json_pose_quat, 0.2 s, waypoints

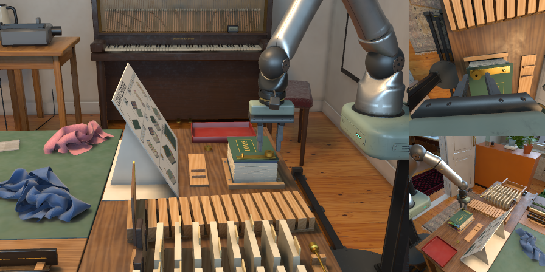R 452 290 110, 0 0 -100, 100 -3 0, 37. Base. Camera 689 1434 575, -5 -93 -35, -100 6 1
{"arm": {"position": [0.452, 0.290, 0.110], "rotation": [0.001, 0.719, 0.696, 0.001], "gripper": 0.037}, "base": [0.000, 0.000, 0.000]}

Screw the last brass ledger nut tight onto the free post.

{"arm": {"position": [0.464, 0.270, 0.124], "rotation": [0.001, 0.668, 0.744, 0.001]}}
